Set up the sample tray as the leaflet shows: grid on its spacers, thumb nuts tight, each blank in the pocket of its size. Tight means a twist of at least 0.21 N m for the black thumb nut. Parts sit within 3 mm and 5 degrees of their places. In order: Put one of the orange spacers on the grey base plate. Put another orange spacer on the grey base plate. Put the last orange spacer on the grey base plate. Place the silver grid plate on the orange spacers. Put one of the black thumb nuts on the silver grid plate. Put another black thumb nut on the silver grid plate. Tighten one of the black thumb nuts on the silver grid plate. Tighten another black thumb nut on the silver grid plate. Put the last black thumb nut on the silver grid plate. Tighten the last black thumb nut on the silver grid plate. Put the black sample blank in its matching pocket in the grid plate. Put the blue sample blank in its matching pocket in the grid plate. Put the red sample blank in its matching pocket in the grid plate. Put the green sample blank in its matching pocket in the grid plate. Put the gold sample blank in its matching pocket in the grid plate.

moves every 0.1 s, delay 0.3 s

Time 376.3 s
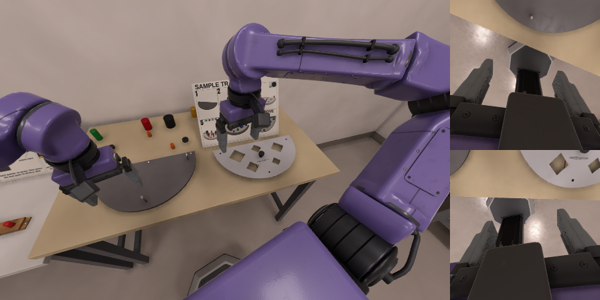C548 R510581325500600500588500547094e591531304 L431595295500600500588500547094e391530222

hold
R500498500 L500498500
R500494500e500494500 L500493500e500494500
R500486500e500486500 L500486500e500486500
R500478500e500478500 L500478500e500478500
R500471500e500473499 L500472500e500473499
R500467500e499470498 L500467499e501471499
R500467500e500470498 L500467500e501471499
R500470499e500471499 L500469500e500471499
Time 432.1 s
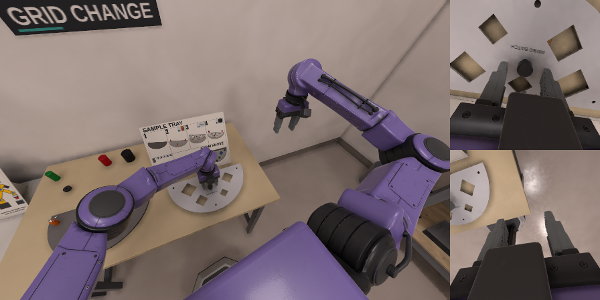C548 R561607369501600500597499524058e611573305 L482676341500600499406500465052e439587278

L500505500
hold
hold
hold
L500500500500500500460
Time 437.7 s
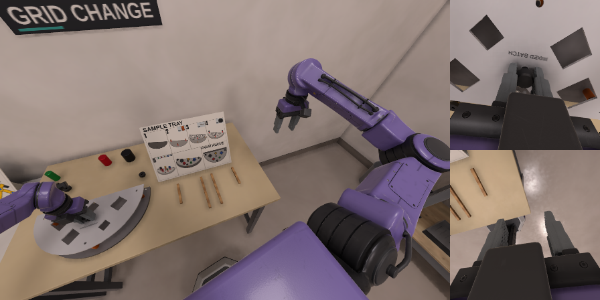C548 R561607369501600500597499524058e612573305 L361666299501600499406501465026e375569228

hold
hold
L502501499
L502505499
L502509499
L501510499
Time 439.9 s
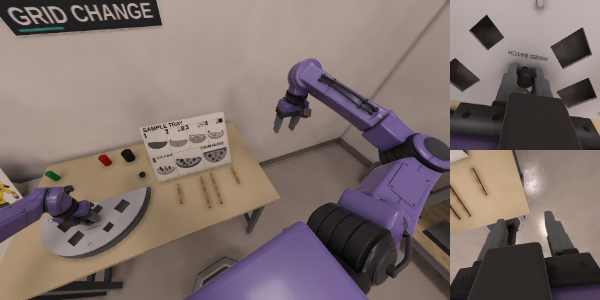C548 R561607369501600500597499524058e611573305 L361673300500600500406500465026e375573230

L500497498
L498497497
L497498497
hold
L499499499
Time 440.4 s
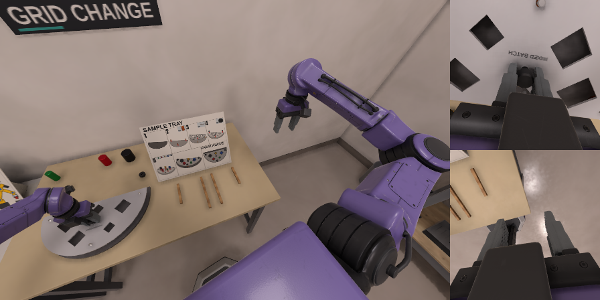C548 R561607369501600500597499524058e612573305 L362673299500600500406500465026e375573229

L501499499
L502500499
hold
L501500499
hold
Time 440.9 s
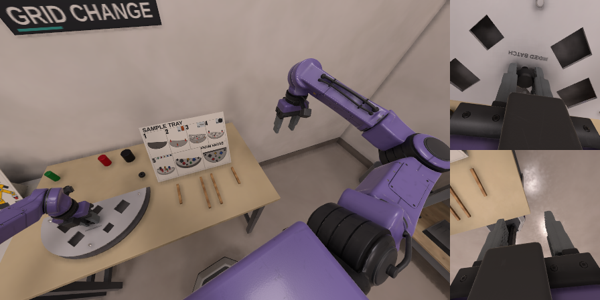C548 R561607369501600500597499524058e612573305 L361674299500600501406501465026e375573229

hold
hold
L500502499499500500517
hold
hold
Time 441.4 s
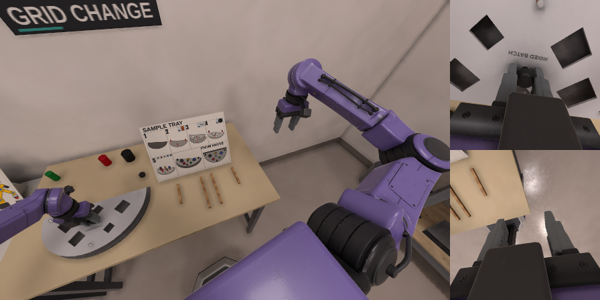C548 R561607369501600500597499524058e611573305 L361674299500600500406500465026e374573229

hold
L500499500
L500494500
L500488500
L500480500
L500474500
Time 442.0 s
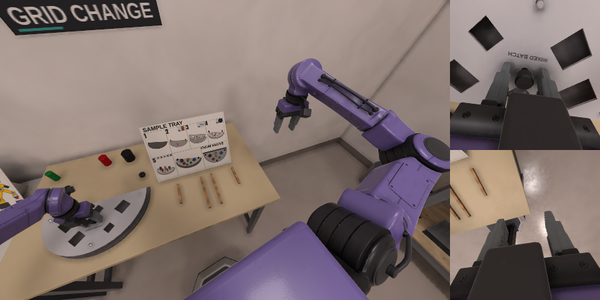C548 R561607369501600500597499524058e611573305 L361674299500600499406500465043e375574230

L500471500500497500500
L500471500500493500516
L500478500500489500500
L500485500500487500500
L500493500500490500500
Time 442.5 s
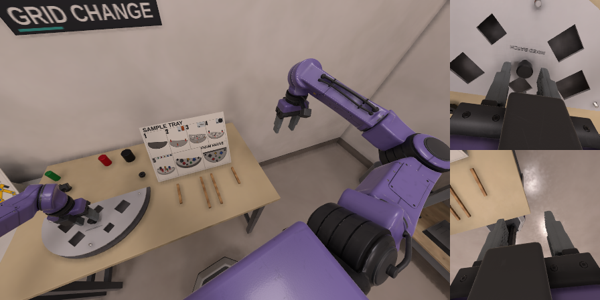C548 R561607369501600500597499524058e611573305 L361665299500600500407500464044e374569227

hold
hold
hold
hold
B502500501
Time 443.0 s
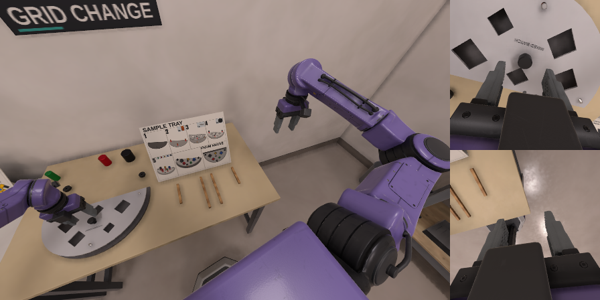C548 R561607369501600500597499524058e611573305 L361661299500600500412500452059e374567226

B510500503
B522500507
B534500511
B545501516
B555501519
B562501521
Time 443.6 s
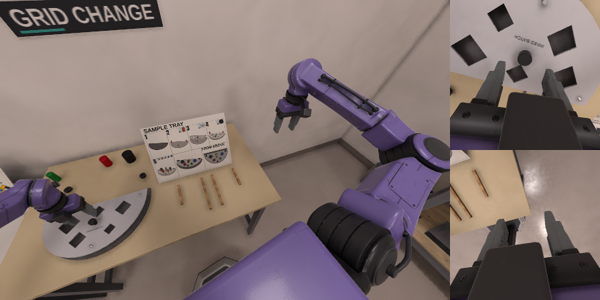C548 R560606369500600501597500524058e609573309 L361660300500600500412500452059e372567229

R498500501 L499501500 B567501520
B571502523
B573502523
B571502522
B568501519
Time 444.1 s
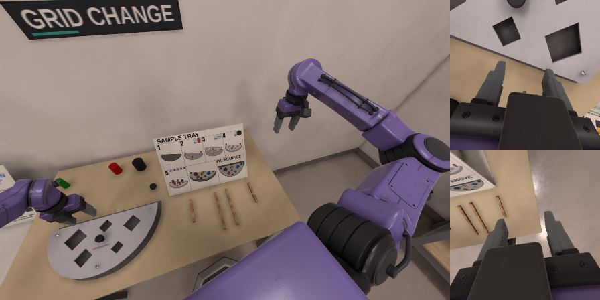C548 R561607369500600500597500524058e609573310 L361660299500600500412500452059e372567228

B563501518
R502499497 B555501516
B546501515
B535501511
B524500507
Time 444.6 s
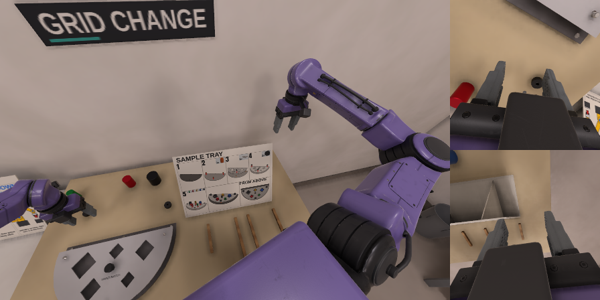C548 R561607369501600500597499524058e612573305 L362661299500600500412500452059e374567225

B512500502
hold
hold
hold
hold
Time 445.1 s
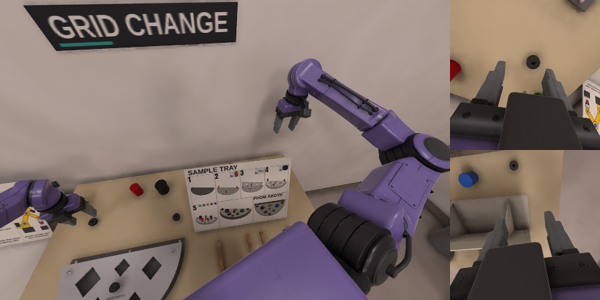C548 R561607368501600500597499524058e612573304 L362661299500600500412500452059e375567225

hold
hold
hold
hold
R499509501500506500500 L496508501500493500500
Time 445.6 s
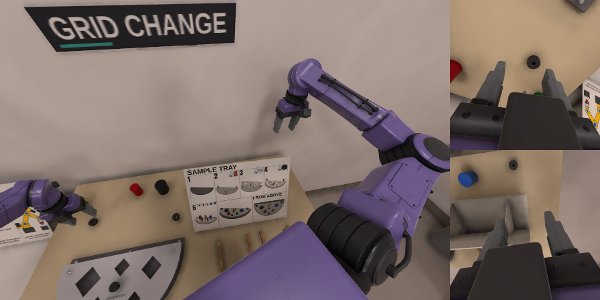C548 R561607369501600500597499524058e612573305 L361661299500600500412500452059e374567226

R497519504500512500500 L490518503500485500500
R494534507500516500500 L483530505500479500500
R493544509500516500500 L479537506500477500500
R492551509500511500500 L480536506500477500500
R492553509 L484530505501478500500
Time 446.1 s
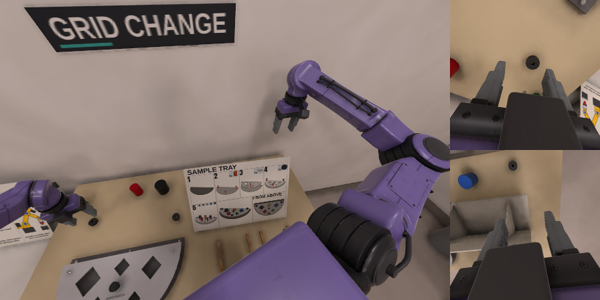C548 R560610369501600500599499517058e611573306 L360664300500600500417500444059e374570228

R492554509 L490518503501484501500
R492554509 L495509501501491501500
R492553509501500501500
R492553510
R492553510
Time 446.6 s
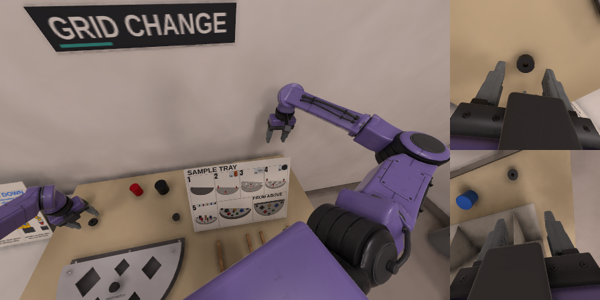C548 R557630373501600499600499505058e609572308 L353676302500600500436500423059e376577233

R492553510
R492553510
R492553510
R492553509e475506522
R492550509e476511520
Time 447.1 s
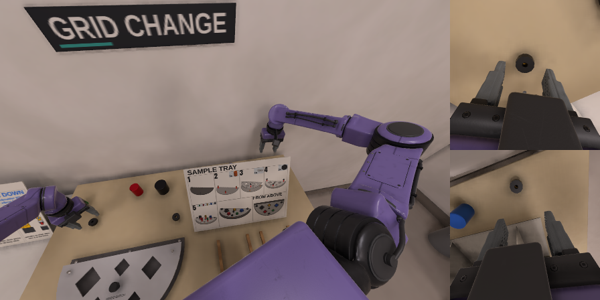C548 R554650376500600499600500505058e604570314 L353676302500600500438500422059e376577233

R493543507e478511517
R495534506e482509513
R497521503e489507508
hold
hold
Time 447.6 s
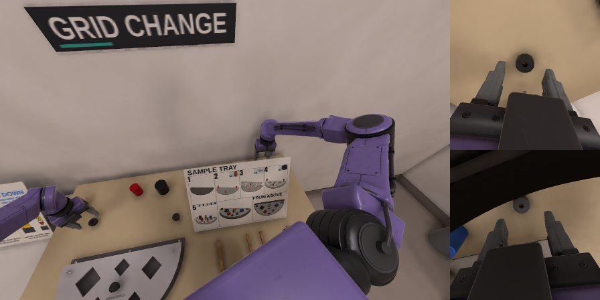C548 R551672380500600499600500505058e592572324 L353676302500600500437500422059e376577233

hold
hold
hold
R499508501 L499508500
R498515501 L499515500
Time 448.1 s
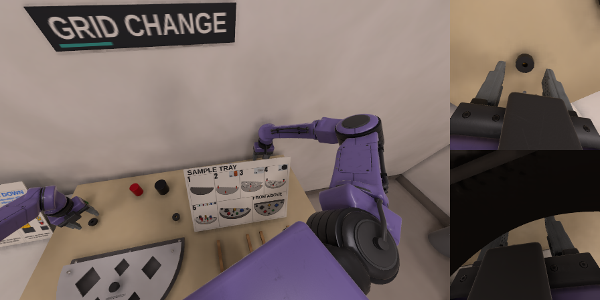C548 R550676381500600500600500505058e591573325 L353676302500600500437500422059e376577233

R498521500 L499521500
R498521501 L499522501
R499518500 L500519501
R500514500 L500514500
R500508500 L500508500500500500500
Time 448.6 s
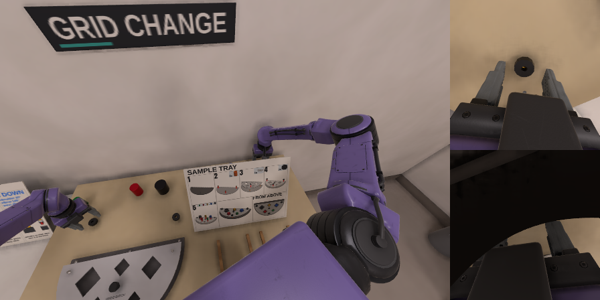C548 R550681381500600500600500505058e588575327 L353681302500600500437500422059e377581235

R501505499
L500502500
R500501500
R500500500
R500500500501500500460 L500500500500500500460
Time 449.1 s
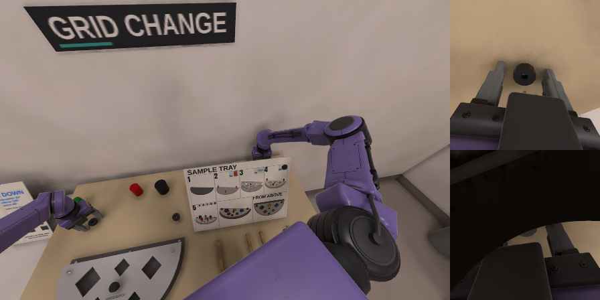C548 R550685381500600500600500505058e586576328 L353685302500600500437500422059e377583237

R500499500501500500460 L500500500500500500460
R500500500500500500460 L500500499500500500460
R500500500500500500490
R500499500500500500490 L500498500500499500500
R500492500500500500490 L500491500500497500500
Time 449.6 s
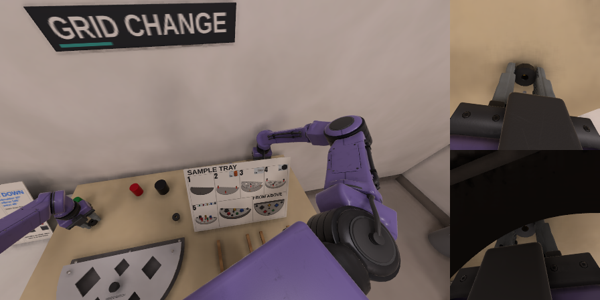C548 R550685381500600500600500505031e586576328 L353685302500600500437500422031e377583237

R499484499 L500481500500494500500
R498474498 L500468500500493500500
R496466495e514487491 L500457499500492500500
R493460494e516486489 L501450499
R491456493e516488489 L501450500
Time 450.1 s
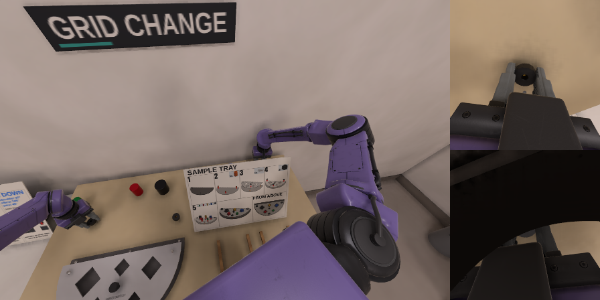C548 R550683381500600500600500505031e587575327 L353682302500600500440500420031e377582236

R490455492 L500457500500496500500
R490455492 L500467500499495500500
R490456492 L500480500499495500500
R489456492
R489456492 L500497500
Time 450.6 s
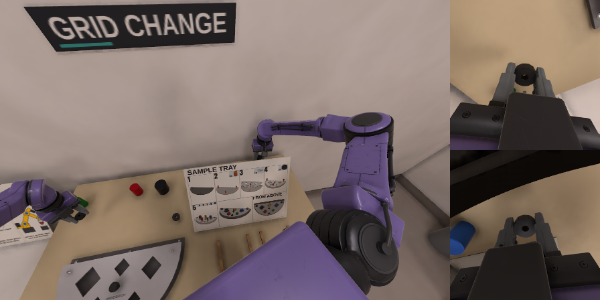C548 R546664378500600501600500505031e594569322 L352663302499600500447500415031e375570230

R489456492
R490456491
R490456491e506492493
R490455491e505493494
R489455492
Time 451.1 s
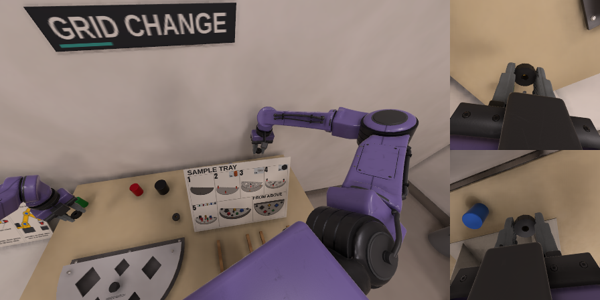C548 R542648376500600501600500505031e597565319 L353660302500600500450499414031e375569229

R489455492
R489456492
R489455492
R489454492
R490455492
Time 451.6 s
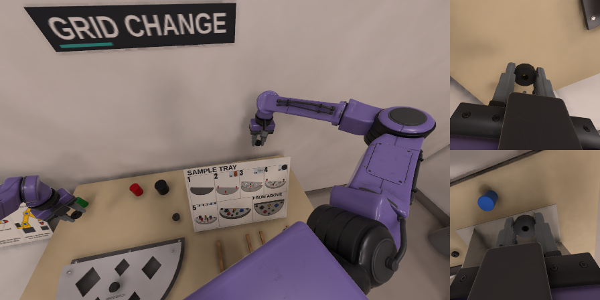C548 R538629372500600501600500505031e600561316 L353660302500600500449499414031e375569229

R491458492499499500500
R492466493499492500500e496490499
R494474495499483500500
R496485497500471500500
R498492499500464500500
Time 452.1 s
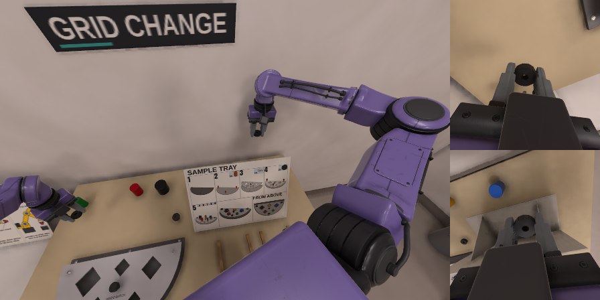C548 R534611369500600500600500507031e598554315 L353660302500600500449499414031e375569230

R500498500500470500500
hold
hold
hold
hold
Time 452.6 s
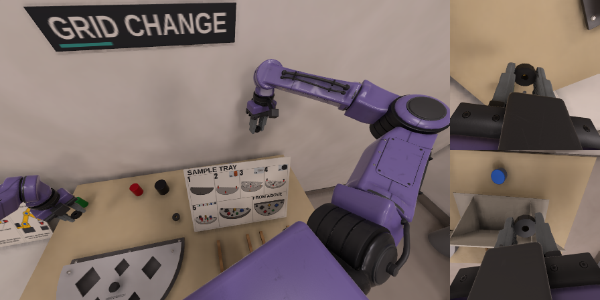C548 R533607368500600500591500542031e598554315 L353660302500600500449499414031e375569229

B499500501
B491500511
B478499528
R499498497 L500499497 B463498547
R499496493501499500500 L500497493 B454498558
B451498559
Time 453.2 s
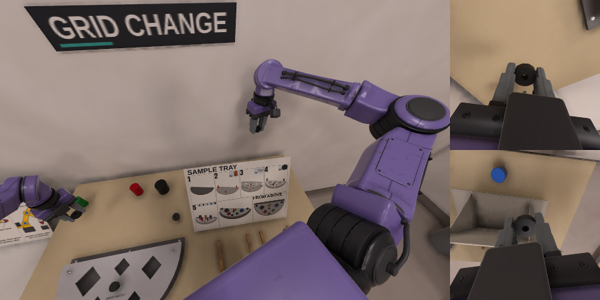C548 R533608368500600499589500545031e598555313 L353660301500600499449499414031e376569225

L500498496501500500500 B457498553
R501501503500500500500 L501500502 B469499539
R501503506 B485500518
R500504507
R501503505 L500502506
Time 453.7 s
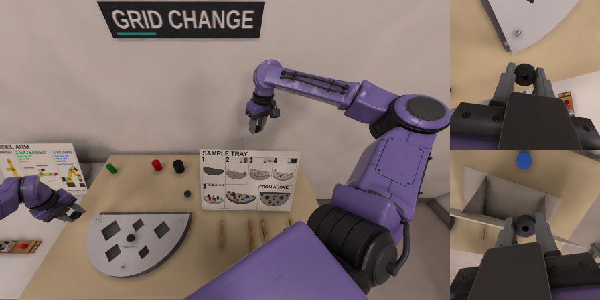C548 R532606369500600501589500545031e597555318 L352660302500600501450500414031e375569229

hold
hold
hold
hold
hold
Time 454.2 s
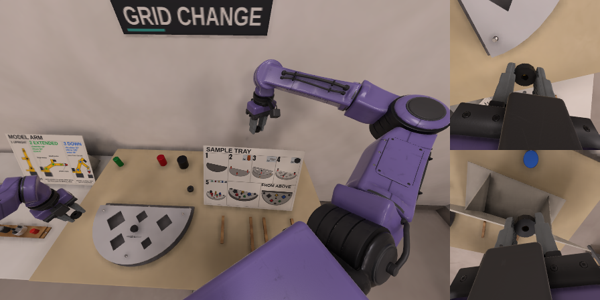C548 R533607368500600500589500545031e598554314 L353660301500600500449499414031e375569228

hold
R492501495500492500500 L507502507500492500500
R486501488500481500500 L514502511500482500500
R485500487500462500500 L515502511500466500500
R491500493500445500500 L509502507500453500500
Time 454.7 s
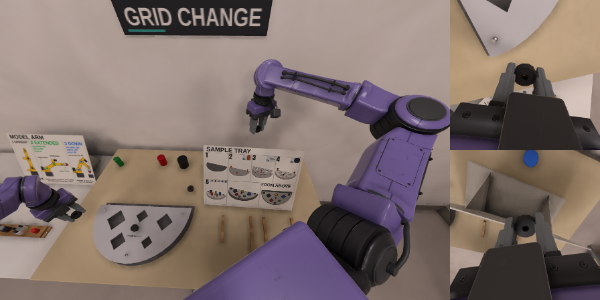C548 R533607368500600500589500545031e598554314 L353660302500600500450500414031e375569229

R497501498500433500500e501511504 L503501503500444500500
R499500500500428500500 L501500501500440500500
R500500499500427500500 L500499500500439500500
R500500499501427500500 L502500501500440500500
R500500499501427500500 L512505510500449500500
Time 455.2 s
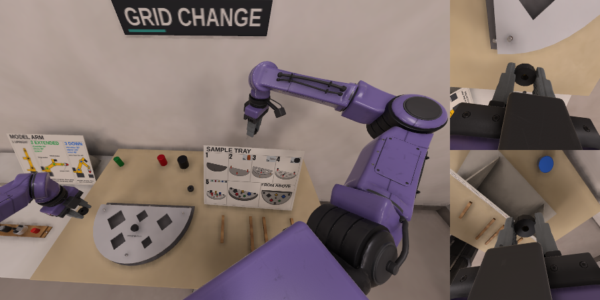C548 R529607365500600500554500584031e597555316 L357661305500600500493500400031e376569232

R498501498501429500500e500510503 L523510520500460500500
R485502489500441500500 L526517522500469500500
R469504477499456500500 L520520518500474500500
R454505465499467500500 L511516510501482500500
R445505458500472500500
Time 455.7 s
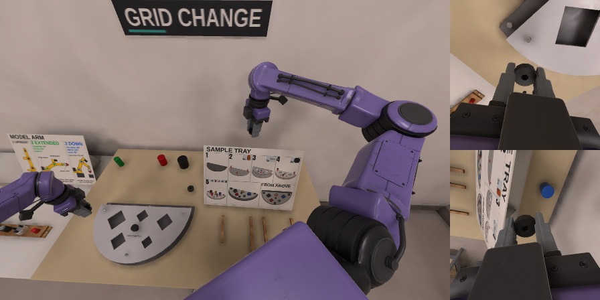C548 R528607365500600500448500586031e598560318 L361663309500600499568500427031e378571237

R442505455500474501500e470489516
R442506455500474501500e466490517
R444512457500474501500e462493518
R447519459500474501500e459496518
R450531462500474501500
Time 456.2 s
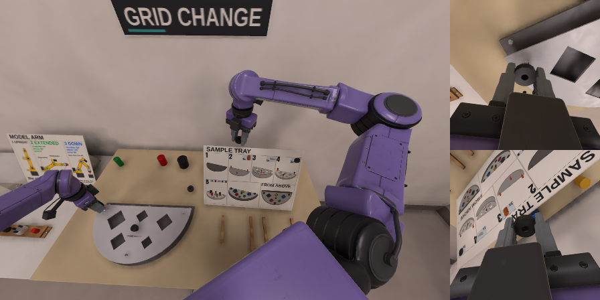C548 R510609351501600500415501553031e587555323 L365668312500600500581500441031e379573240

R453540464500475501500
R455547465500475501500
R457549466500474501500e454519516
R458550467500474501500e453525515
R458550468500474501500
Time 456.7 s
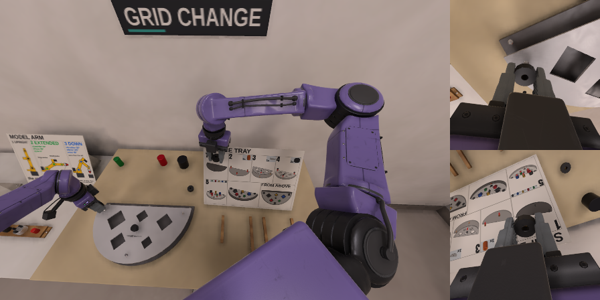C548 R491618336501600500402501522031e573555329 L365667312500600500581500441031e379573239

R458551468500475501500
R458551468500474501500
R458551468500474501500
R459551469500474501500e449536497
R462551471500475501500e454538495
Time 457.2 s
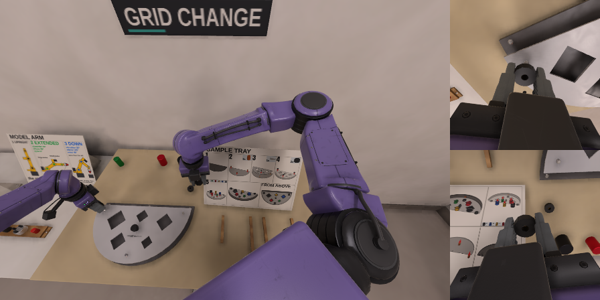C548 R472640322501600500402501482031e549566335 L365668312500600500581500441031e379573239

R467549475500475501500e462540492
R477542482500475502500
R486534489500475501500
R494522495501482501500 L501500500500499500500
L501499500
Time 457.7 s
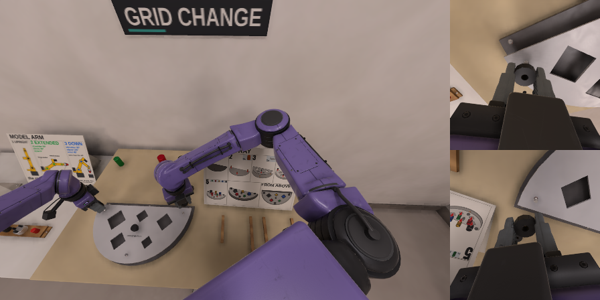C548 R457658311501600499413501451031e533577334 L365668312500600500581500441031e379573239

hold
hold
hold
R501504500 L500504499
R502508500 L501507498
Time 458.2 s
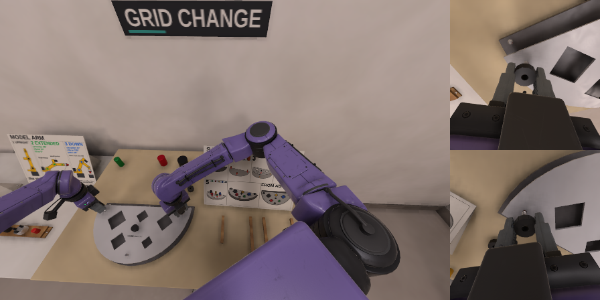C548 R454668308500600500426500433031e529585332 L365668312500600500581500442031e379573240

R502512500 L501511498
R501512500 L501511499
R500511500 L500511499
R500509500 L500510500
R500507500 L500507500
R500505500500503500500 L500505500500504500500
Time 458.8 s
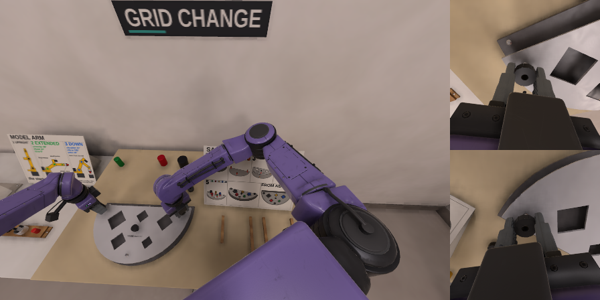C548 R454672308500600500426500433031e528586332 L365671312500600500581500442031e379575240

R500503500500521500500e500502500 L500503499500523500500
R500501500500542500500 L500502499500546500500
R500501500500560500500e497494500 L500501499500564500500
R500501500500567500500 L500501499500572500500
R500501500500570500500e497490500 L501501499500574500500
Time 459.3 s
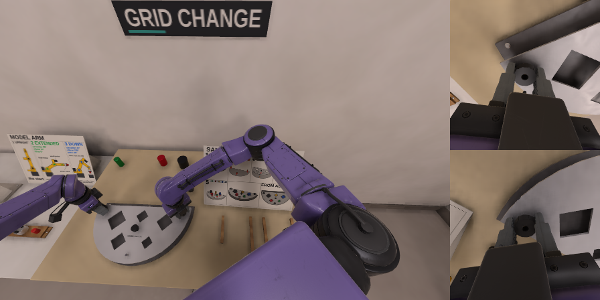C548 R454674308500600500423500436031e528587332 L365674312500600500578500438031e379576241

R500501501500570500500 L501501499500574500500
R500501501500570500500e496491499 L501501499500574500500
R500501501500570500500 L501501498500574500500
R500501501500570500500e494489498 L501501498500574500500
R500501501500570500500 L501501498500575500500
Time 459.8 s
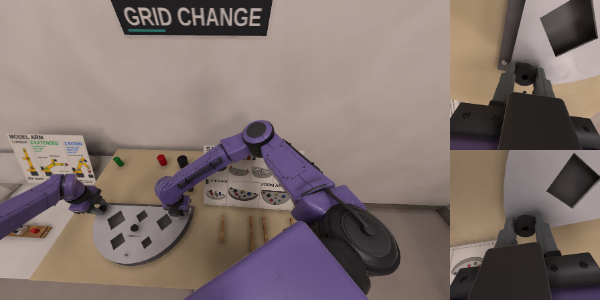C548 R454673308500600500404500528031e526582331 L365673312500600500485500401031e379576240

R500501501500571500500e494489499 L501501497499575500500
R500501501500571500500 L501501497499575500500
R500501501500571500500 L500501497499574500500
R500501501500570500500e492487496 L500501497499574500500
R500501501500570500500 L500501497499574500500
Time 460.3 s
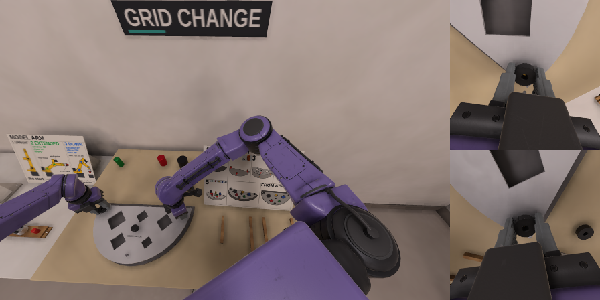C548 R454674308500600500469500595031e523577330 L365674312500600500407500462030e379577240

R500501501500570500500e492487495 L499501497500575501500
R500501501500570500500 L499501497500575501500
R500501501500570500500e490484493 L499501497500575501500
R500501501500570500500 L498501497500574501500
R500501501500571500500e490484492 L498501498500574501500
